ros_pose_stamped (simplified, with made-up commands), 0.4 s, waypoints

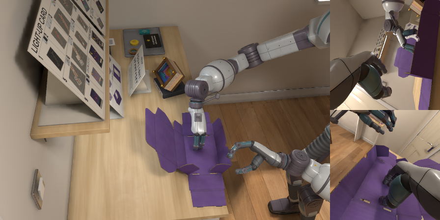R 659 -62 823, 0 1 -100, 16 99 1, 44, tips 21 26 153, 30 89 155, 6 91 154. L 559 163 941, 92 30 -25, -38 63 -68, 50, tips 21 -23 153, 30 -93 154, 6 -93 154. Base. Camera 945 945 2063, -9 -70 -71, -99 12 1
right_pose: {position: {x: 0.6592, y: -0.0616, z: 0.8233}, orientation: {x: 0.080, y: 0.997, z: 0.003, w: 0.001}}
right_gripper: {position: 0.0436}
right_thumb: {thumb_x: 0.0208, thumb_y: 0.0255, thumb_z: 0.1531}
right_index: {index_x: 0.0298, index_y: 0.0886, index_z: 0.1548}
right_middle: {middle_x: 0.0059, middle_y: 0.0905, middle_z: 0.1544}
left_pose: {position: {x: 0.5594, y: 0.1633, z: 0.9411}, orientation: {x: -0.407, y: 0.677, z: -0.140, w: 0.597}}
left_gripper: {position: 0.0499}
left_thumb: {thumb_x: 0.0214, thumb_y: -0.0227, thumb_z: 0.1529}
left_index: {index_x: 0.0302, index_y: -0.0927, index_z: 0.1542}
left_middle: {middle_x: 0.0060, middle_y: -0.0934, middle_z: 0.1544}
base: {forward: 0.0000, left: 0.0000, turn_left: 0.000}

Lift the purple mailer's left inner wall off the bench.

right_pose: {position: {x: 0.6587, y: -0.0632, z: 0.8110}, orientation: {x: 0.080, y: 0.997, z: 0.002, w: 0.001}}
right_gripper: {position: 0.0441}
right_thumb: {thumb_x: 0.0228, thumb_y: 0.0258, thumb_z: 0.1540}
right_index: {index_x: 0.0297, index_y: 0.0895, index_z: 0.1548}
right_middle: {middle_x: 0.0058, middle_y: 0.0904, middle_z: 0.1548}
left_pose: {position: {x: 0.5753, y: 0.1669, z: 0.9341}, orientation: {x: -0.444, y: 0.694, z: -0.126, w: 0.552}}
left_gripper: {position: 0.0500}
left_thumb: {thumb_x: 0.0214, thumb_y: -0.0227, thumb_z: 0.1530}
left_middle: {middle_x: 0.0060, middle_y: -0.0933, middle_z: 0.1549}
base: {forward: 0.0000, left: -0.0001, turn_left: 0.000}
